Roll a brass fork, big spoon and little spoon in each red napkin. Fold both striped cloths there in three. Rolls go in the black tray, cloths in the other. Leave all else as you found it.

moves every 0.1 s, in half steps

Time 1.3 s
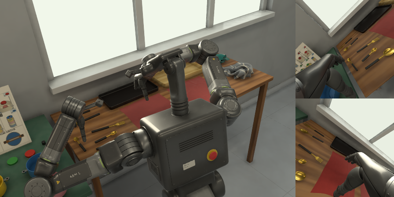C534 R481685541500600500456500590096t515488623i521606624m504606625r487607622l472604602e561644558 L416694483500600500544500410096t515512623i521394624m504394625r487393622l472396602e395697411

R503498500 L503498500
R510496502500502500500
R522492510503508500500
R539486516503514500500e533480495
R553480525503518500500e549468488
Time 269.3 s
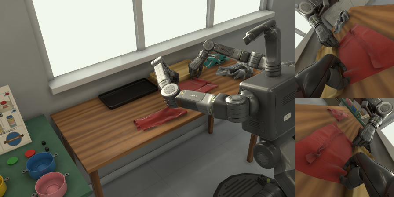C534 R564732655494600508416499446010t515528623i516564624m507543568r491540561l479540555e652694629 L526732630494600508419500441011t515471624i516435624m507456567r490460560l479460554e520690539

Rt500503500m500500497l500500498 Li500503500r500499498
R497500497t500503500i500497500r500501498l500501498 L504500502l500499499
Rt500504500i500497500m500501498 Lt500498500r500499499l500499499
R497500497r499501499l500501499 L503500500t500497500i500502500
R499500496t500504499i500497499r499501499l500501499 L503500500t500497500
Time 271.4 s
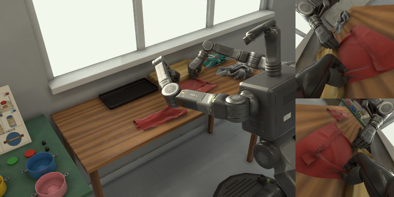C534 R563732654494600508416500446000t516539623i517555623m507544570r490540562l479539556e651694628 L527732631495600508419500441003t515466624i516440625m506457574r491460566l478461559e521690540

Ri500499500m500500497r500500497l500500498 Lt501493498i501507498m500500497r500500497l501500497
Rm500500497l500500498 Lr500500497
Rm500500497r500501497l500500498 Lm500500497r500500497
R501500499m500500497l500501498 Lt500497499m500500497r500500497l500500498
L500500497m500500497r500500497l500500498
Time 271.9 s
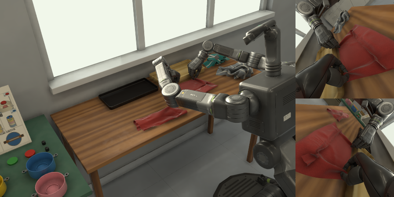C534 R563732654494600508416499446000t516539623i517555624m507544565r490541558l479540553e651694628 L528732631495600508419500441000t515462623i517445624m506456569r490460561l479461555e521690540

Rm500501498r499501499l500501499 Lm500500497l500500498
Lt500499500i500501500m500500497r500499498l500499498
Li500500501
Lt501500500m500499500r499498500l500499500
R501502499 Lm500500501
L501502499i500499500m500500502r500500502l500500502
Lt500500501m500500502
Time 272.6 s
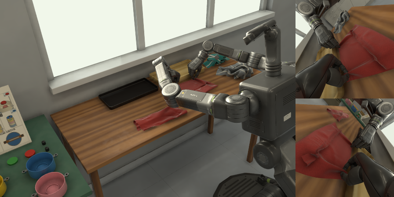C534 R563732654494600508416499446000t516539623i517555624m507545564r490542557l478541552e651694628 L528732631495600508419501441000t516462623i517446625m506456567r490458560l478459554e521691540

R500500497 Lt499503501i499497501m500501506r500501505l501502505
Lt499502501i499498501m500500506r500501505
R499500499 L503502500t500497499i500503499m500500503r500500503l501501502
Ri500499500 Lt500495499i501505499m500500497r500499498l500499498
L501500499m500500497r500500497l501500497
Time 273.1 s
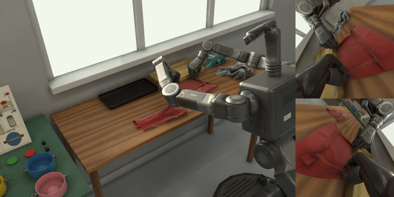C534 R563732654494600508416499446000t516539623i517555624m507545564r490542557l478541552e650694628 L528732631495600508419501441000t515461624i517446625m507457571r490459563l479461557e521691540

R500500497 L501500499m500500497r500500497l501500497
Lt500495498i500505498m500500497r500500497l500500498
R500500497t500503500i500499500 L503500500t500494498m500500497l500500498
Li501505498m500500497r500500497l500499498
Lm500500497r500499498
Rt500504499i500497499 Lm500499498l500499499
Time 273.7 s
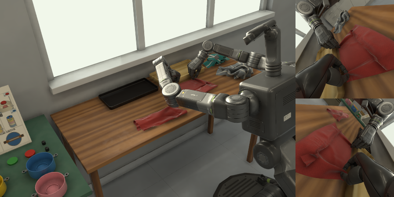C534 R563732653494600508416499446000t515539623i516555624m507545564r490542557l478541552e651694628 L528732631495600508419500441000t515461624i517447625m507456566r490459559l479460553e521690540

Lm500499498r499499499l500499499
Lr499499499
hold
hold
R500500497
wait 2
R501498499
R501492499t501506498i501495498r500501499 L502494496501500501500t501492498i501507498r500499499l500499499
R502486496501500501500l500501499 L502486496m500500499
R503476494t501506498m500500499 L503476494r500499498
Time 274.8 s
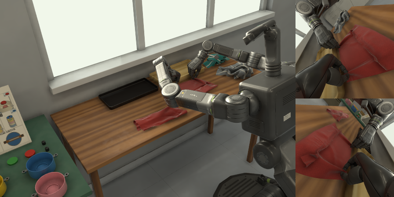C534 R563731653494600508416499446000t515540623i517555624m507545564r490543557l478541552e651694628 L528732631494599508419500441000t515461624i517447625m507455564r490457557l478458552e520690540

R505468493503500503500 L505466493503500500500t500491497i501508497
R509462492r500500499 L506462489504500502500m500500499
R511462488504500502500 L508460485
R512464486504500502500 L509462481503500503500
R515466484506500503500 L511464479504500504500
